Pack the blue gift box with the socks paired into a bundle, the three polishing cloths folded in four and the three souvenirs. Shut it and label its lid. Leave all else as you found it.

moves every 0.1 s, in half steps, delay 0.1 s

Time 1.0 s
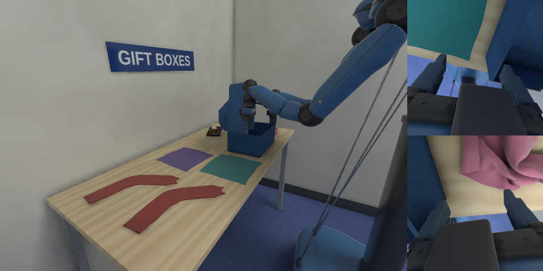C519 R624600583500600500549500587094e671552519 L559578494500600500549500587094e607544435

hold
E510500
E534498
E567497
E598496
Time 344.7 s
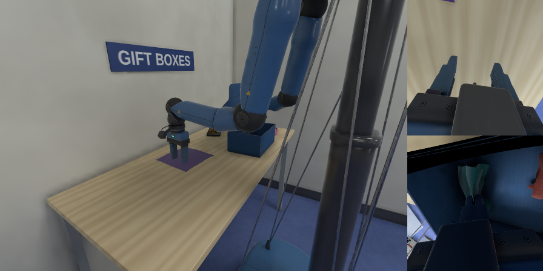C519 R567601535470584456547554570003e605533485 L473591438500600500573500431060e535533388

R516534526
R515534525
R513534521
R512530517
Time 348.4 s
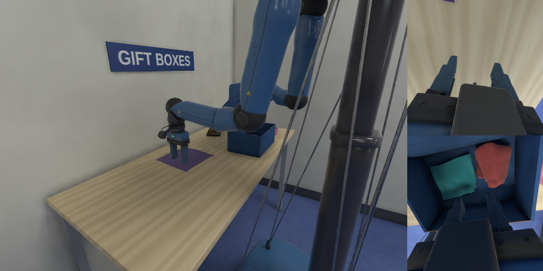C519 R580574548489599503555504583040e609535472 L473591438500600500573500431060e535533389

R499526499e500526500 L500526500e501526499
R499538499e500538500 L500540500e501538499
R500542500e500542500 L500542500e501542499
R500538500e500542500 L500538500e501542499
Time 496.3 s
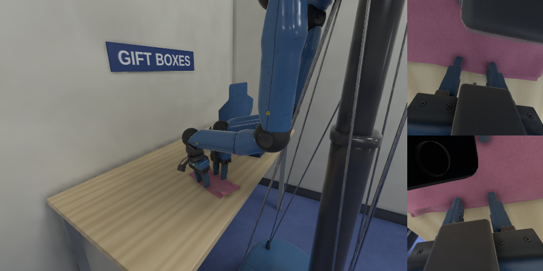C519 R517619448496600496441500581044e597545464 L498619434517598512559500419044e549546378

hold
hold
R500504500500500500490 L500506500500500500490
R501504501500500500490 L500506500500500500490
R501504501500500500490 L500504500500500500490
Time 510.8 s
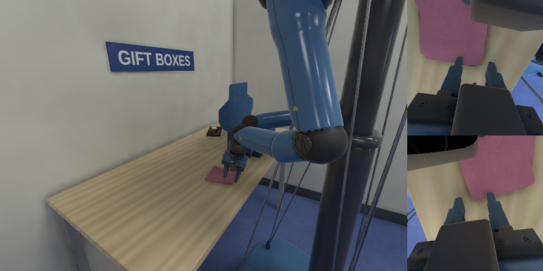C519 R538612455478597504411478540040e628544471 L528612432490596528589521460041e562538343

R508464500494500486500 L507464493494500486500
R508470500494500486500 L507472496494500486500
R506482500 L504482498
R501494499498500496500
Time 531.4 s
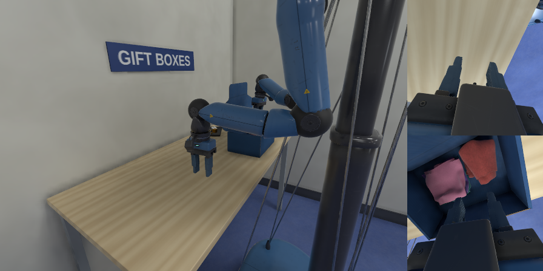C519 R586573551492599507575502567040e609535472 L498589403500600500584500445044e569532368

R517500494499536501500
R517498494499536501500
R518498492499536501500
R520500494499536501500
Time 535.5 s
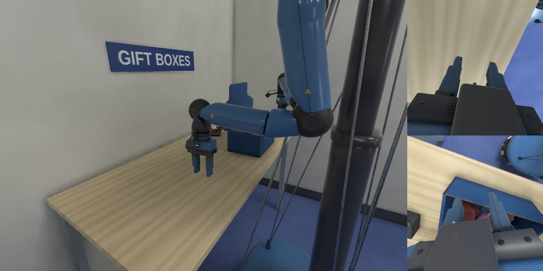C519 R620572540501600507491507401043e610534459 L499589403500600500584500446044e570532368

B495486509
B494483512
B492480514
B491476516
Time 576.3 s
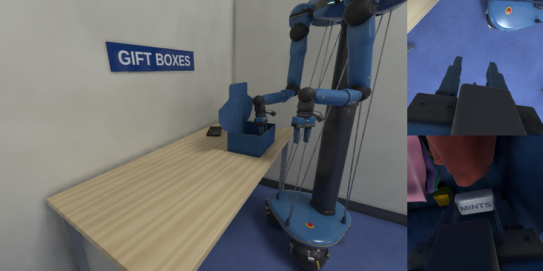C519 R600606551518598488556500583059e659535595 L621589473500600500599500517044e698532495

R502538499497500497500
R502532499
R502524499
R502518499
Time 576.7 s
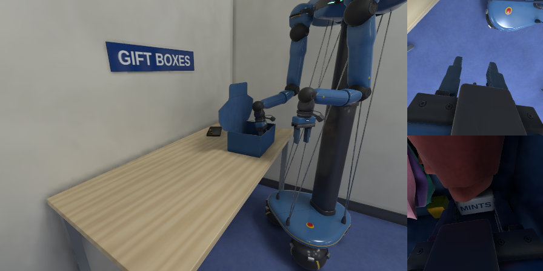C519 R601614551520597487555500583059e657535594 L621589473500600500599500517044e698532495

R500514500
R500512500
hold
hold
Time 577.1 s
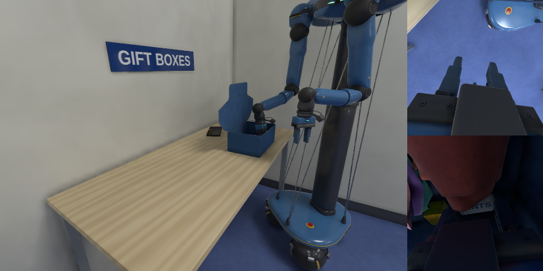C519 R601617551520597487555500583059e657534594 L621589473500600500599500517044e698532495

hold
hold
R500500500500500500510
R500500500500500500508
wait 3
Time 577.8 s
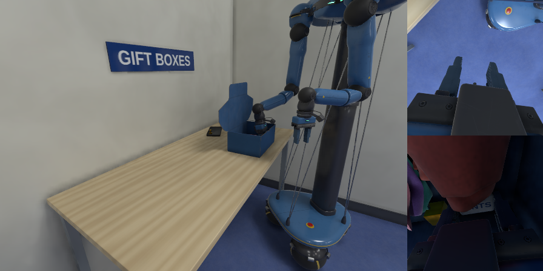C519 R601617551520597487555500583066e656534594 L621589473500600500599500517044e698532495

hold
R500494500
R498482501501500502500
R499466503
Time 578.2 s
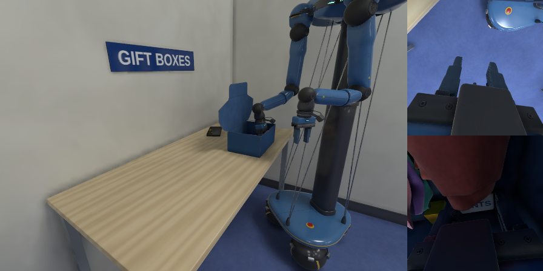C519 R601616551519597487555500583067e657535594 L621589473500600500599500517044e698532495

R499450503503500501500
R497438503503500503500
R496434501
R496434501503500503500
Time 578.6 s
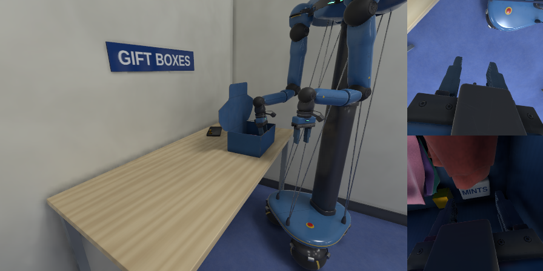C519 R600605552517598488556500583067e659535595 L621589473500600500599500517044e698532495

R495436504505502507500
R495436504503504509500
R494432502504504511500
R496436501504504511500
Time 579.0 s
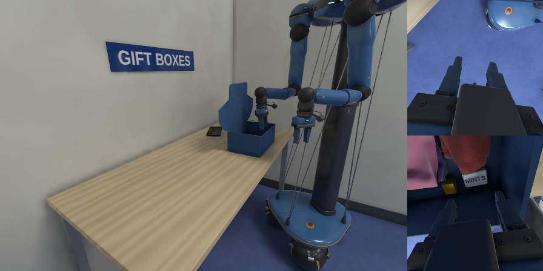C519 R599592552512599490557501582067e662535596 L621589473500600500599500517044e698532495

R497446503505504509500
R498456507505510507496
R503466516504522505500
R514476529505532502492
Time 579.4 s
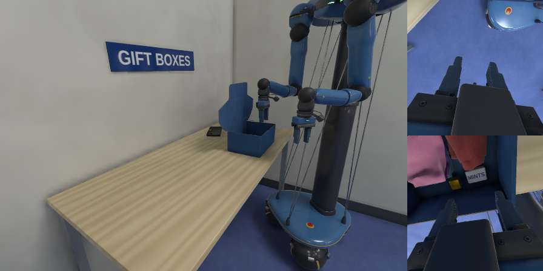C519 R598579554504600493562503578065e663535597 L621589473500600500599500517044e698532495

R522480543505536502500
R530482555505534502496
R535484564505534502500
R536486566505534502495
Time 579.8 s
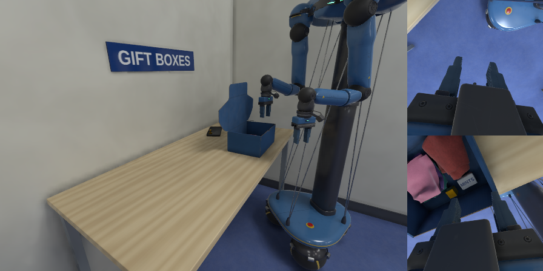C519 R604574564500600496581502559055e671534601 L621589473500600500599500517044e698532495

R533486565505534502500
R528488562507534502497
R520490561507534502500
R511490562507536502497
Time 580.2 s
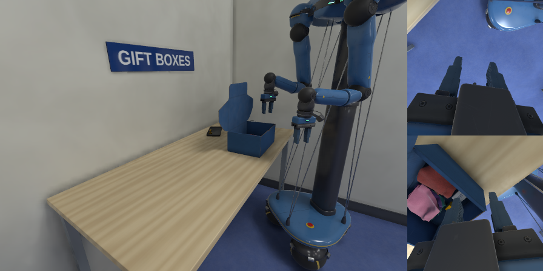C519 R611571578498600500593502536047e684531605 L621589473500600500599500517044e698532495

R503490567510536503500
R498490571510536503496
R496492572508536504500
R496494572507536502500
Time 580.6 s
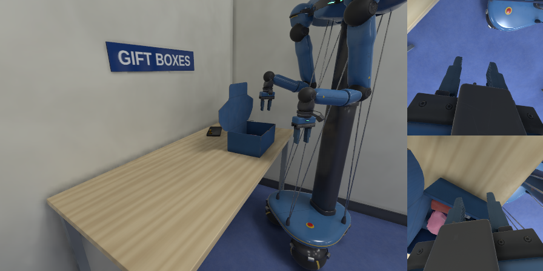C519 R611569593497600506600503509040e690530600 L621589473500600500599500517044e698532495

R494496572509534501500
R491498571511532500500
R489498570509530501500
R484498567506528500500
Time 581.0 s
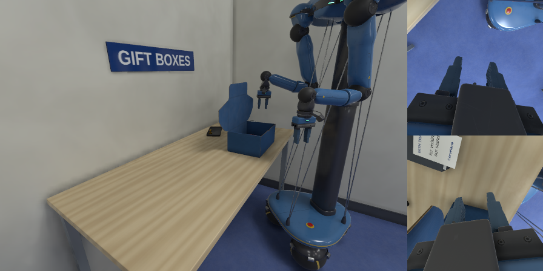C519 R610568608498599513599504483040e689530593 L621589473500600500599500517044e698532495

R478498563504526499500
R475500562502524499500
R475500562502522499500
R481500566500520500500
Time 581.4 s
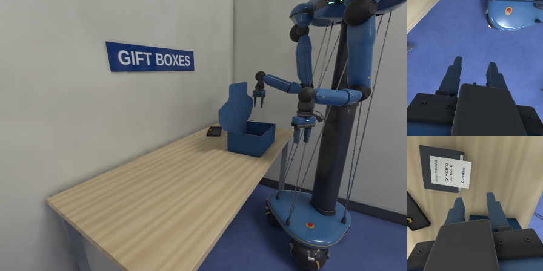C519 R606568622501599514593504464040e679532590 L621589473500600500599500517044e698532495

R493502575496516501500
R499504575492514503500
R495506570492514503500
R478508557494514502500
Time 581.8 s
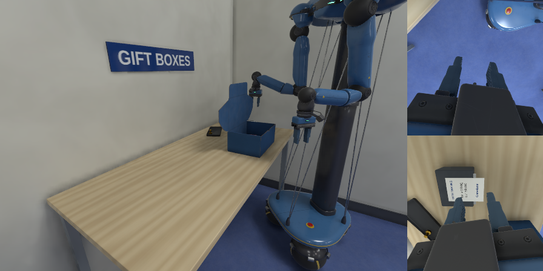C519 R604569638502600510588503453040e668534591 L621589473500600500599500517044e698532495

R452512545495512504500
R431514539498512505500
R417516540498514507500
R408518541498514507500
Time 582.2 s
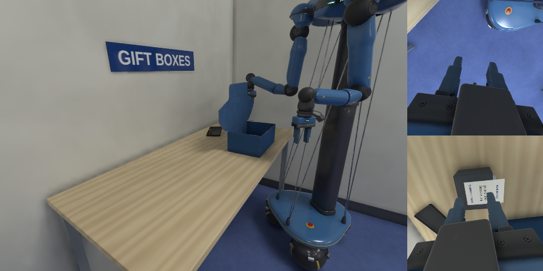C519 R593572648500600506583503444040e657534598 L621589473500600500599500517044e698532495

R407520542498512505500
R409520537498512507500
R416522532498514507500
R440516521499510504500
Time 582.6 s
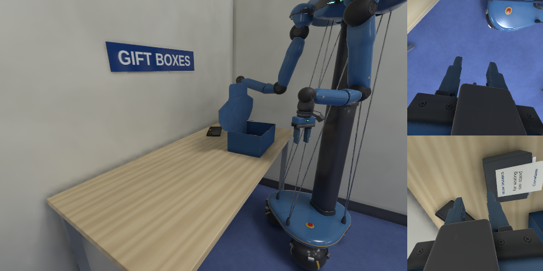C519 R573577657496600504576506436040e641532609 L621589473500600500599500517044e698532495

R471506508499504504500
hold
hold
hold
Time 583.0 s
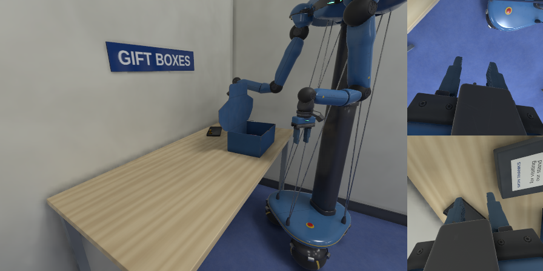C519 R567579659494600504574507433040e635530612 L621589473500600500599500517044e698532495

hold
R470512498496506501500
R439524494492510503500
R424530482491510503500
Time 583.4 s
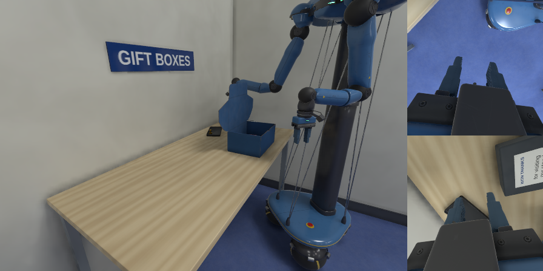C519 R562580659493600502572506431040e634529613 L621589473500600500599500517044e698532495

R420532467491510503500
R421530456491512503500
R422528449489512506500
R427524445489510506500
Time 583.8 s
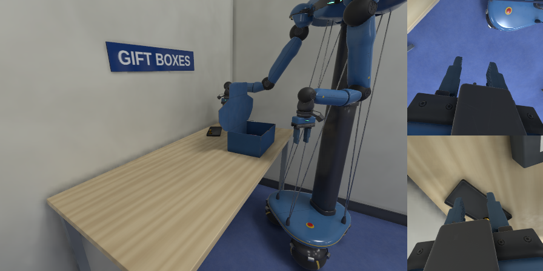C519 R545587652491600495566502425040e622523617 L621589473500600500599500517044e698532495

R431520444491510505500
R435518442494510506500
R438516439496508506500
R439514437496506506500
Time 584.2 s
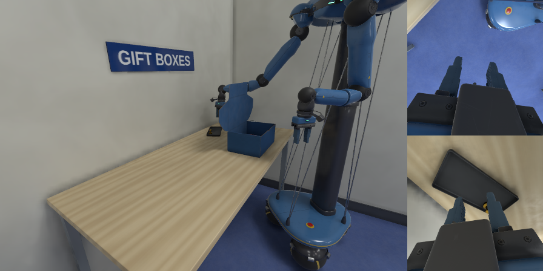C519 R530592639487599490560500420040e611517616 L621589473500600500599500517044e698532495

R441512434496506506500
R443512435496508506500
R448510438498508505500
R456508448498506505500
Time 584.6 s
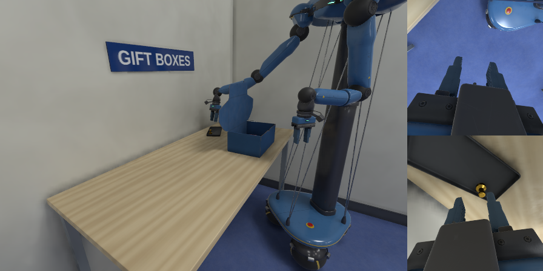C519 R517595625483598488555500417040e600510613 L621589473500600500599500517044e698532495

R464506460498506505500
R479502478
hold
hold
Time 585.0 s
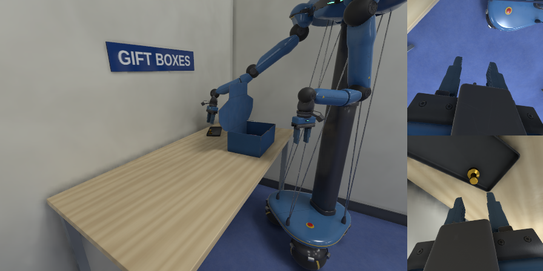C519 R511596618480597488553500415040e591501610 L621589473500600500599500517044e698532495

hold
Re506510500 L500500500
R500508500e506518500 L500510500e500512500
R500526500e503528501 L500524500e500526500
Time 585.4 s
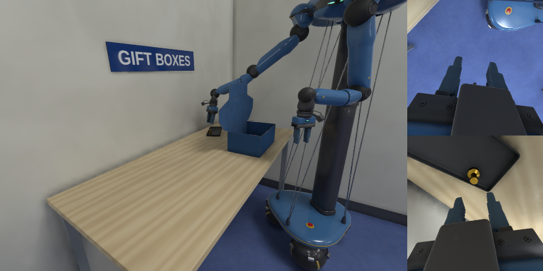C519 R511596618480597488553500415040e591501610 L621589473500600500599500517044e697532495

R500540500e499536503 L500540500e500538500
R500550500498500501500e489526504 L500550500e500542500
R498552501e475506507 L500550500e500542500
R498546501e484522503 L500546500e500542500
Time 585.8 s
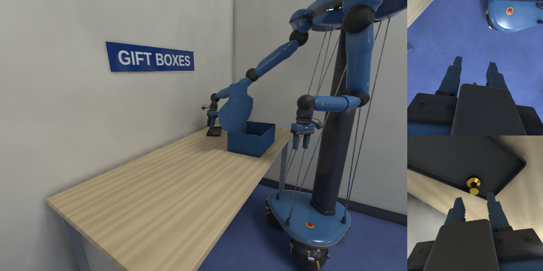C519 R511606618480597487553500415040e590507611 L621599473500600500599500517044e697539495

R500542500e498540501 L500542500e500542500
R502536499e518566496 L500536500e500542500
R500520500e528572494 L500520500e500534500
L500506500
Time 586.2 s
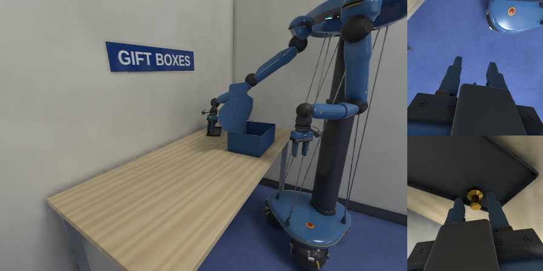C519 R511615618480597487553500415040e590516611 L621608473500600500599500517044e697549495

hold
hold
hold
hold
R500502500
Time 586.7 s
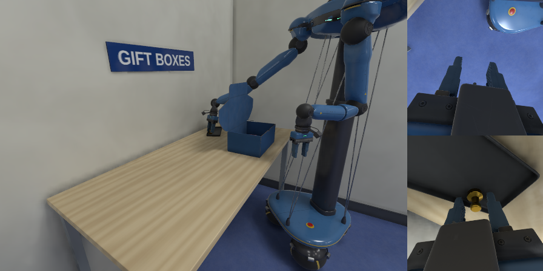C519 R511615618480597487553500415040e592521611 L621608473500600500599500517044e697551495

R500502500502500499470
hold
hold
hold
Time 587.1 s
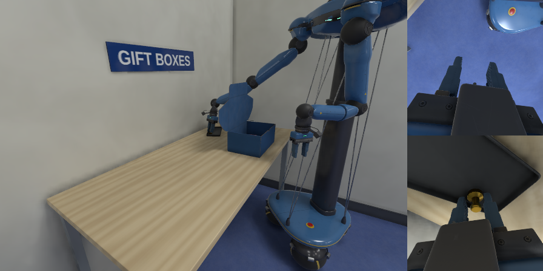C519 R511615618480597488553500415023e591520611 L621608473500600500599500517044e697551495

hold
hold
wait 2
R502496499e506504500 L500496500
R502484499e506490500 L500482500e500484500
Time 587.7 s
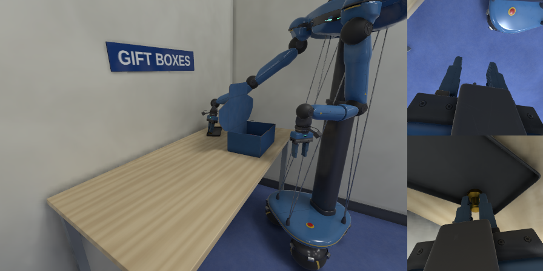C519 R511615618480597488553500415017e591520610 L621608473500600500599500517044e697551495

R500466500e504474501 L502466499e500468500
R500452500e510472499 L502454499e500460500
R503450501e514476497 L502452499e500460500
R501454502e508470499 L500456500e500460500
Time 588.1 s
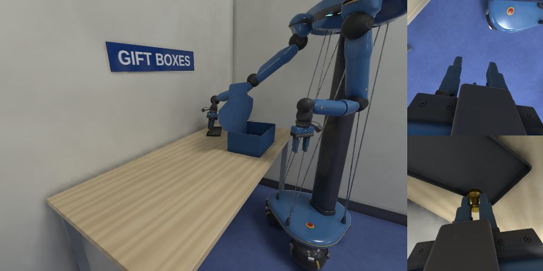C519 R511608618480597488553500415017e593516610 L621600473500600500599500517044e698545495

R500460500e503464501 L500462500e500462500
R500464500e500462500 L500466500e500462500
R500466500e498458501 L500466500e500462500
R500474500e486444503 L500474500e500460500
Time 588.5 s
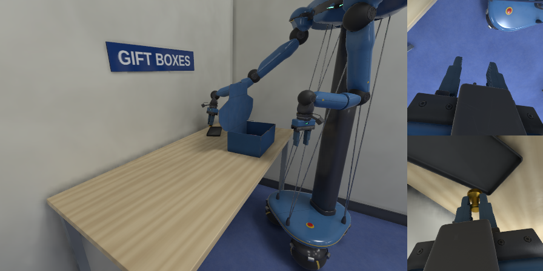C519 R511599618480597488553500415017e594509610 L621591473500600500599500517044e698537495

Re488462502
hold
hold
hold
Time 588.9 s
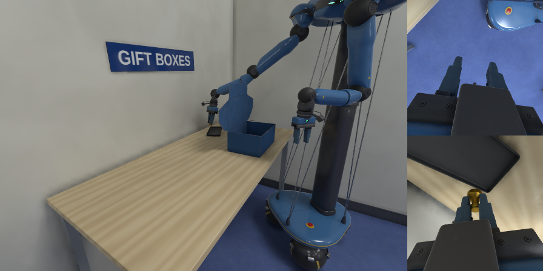C519 R511597618480597488553500415017e592502610 L621589473500600500599500517044e697532495

hold
R518494521500496500500
R538490542501492497500
R549488555503492497500
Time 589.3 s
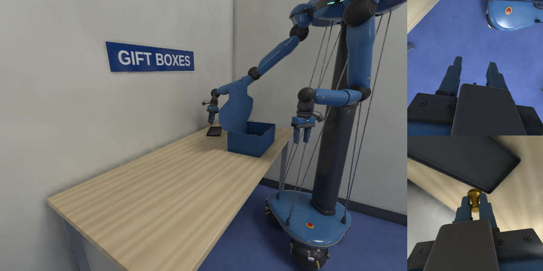C519 R513596621481597488554500416017e594505611 L621589473500600500599500517044e698532495

R550486558503492497500
R556488561502492495500
R556488561504490494500
R557486558504490494500
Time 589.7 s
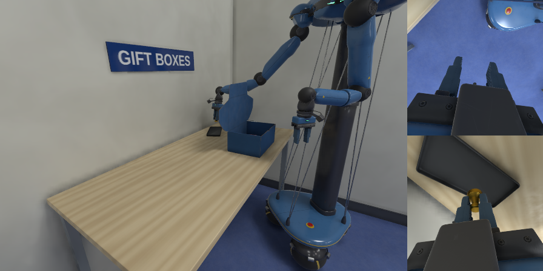C519 R525593634484598489560500420017e606515614 L621589473500600500599500517044e698532495

R558484556504490494500
R562480556507490495500
R566476555509488495500
R572474553509488495500
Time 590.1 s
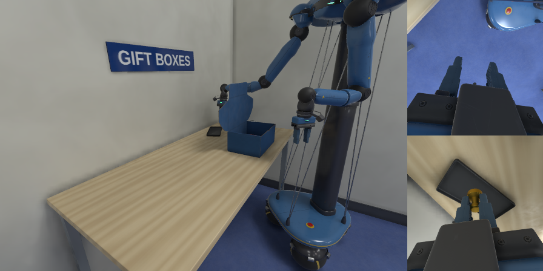C519 R538589646488599492566502425017e615520617 L621589473500600500599500517044e697532495

R578470551509486497500
R580470546511486496500
R579470538511488494500
R576470524511488494500
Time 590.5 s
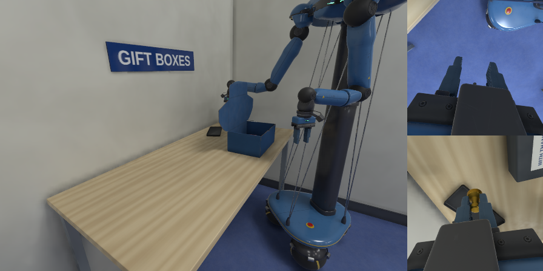C519 R555583657491600499573505432017e627526616 L621589473500600500599500517044e697532495

R573472508511486496500
R573474491507488495500
R577476477504490494500
R583476466502492493500
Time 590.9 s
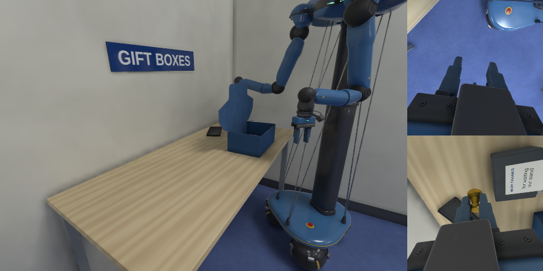C519 R572577658494600504579507440017e638531611 L621589473500600500599500517044e697532495

R590478460502492493500
R593480458502490493500
R591482457502490495500
R581484459502492495500
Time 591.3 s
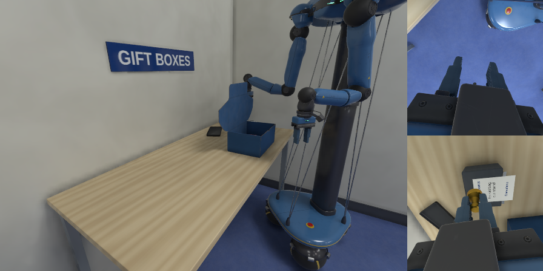C519 R592572649498600506584505446017e653535601 L621589473500600500599500517044e697532495

R567486461504492492500
R543488455506490494500
R520490442508486497500
R505494430508486497500
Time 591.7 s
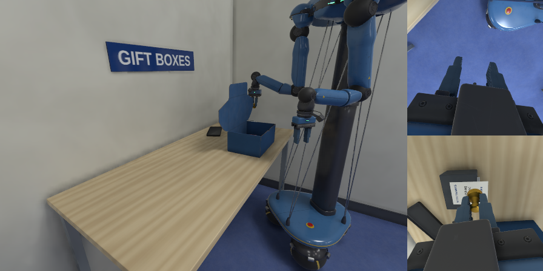C519 R604569639502599510588503452017e665535592 L621589473500600500599500517044e698532495

R500496423508486497500
R507498425504482499500
R517498435500480500500
R523500439498478501500
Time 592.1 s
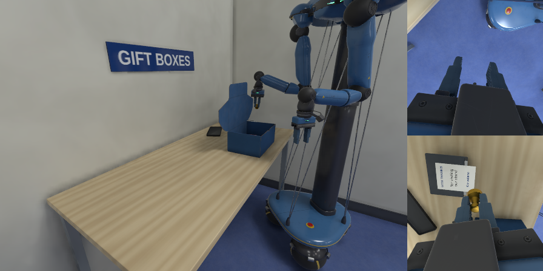C519 R605568623501599515593504464017e676533590 L621589473500600500599500517044e697532495

R523500439498476501500
R520500436496474499500
R515502433492470501500
R509504431491468499500
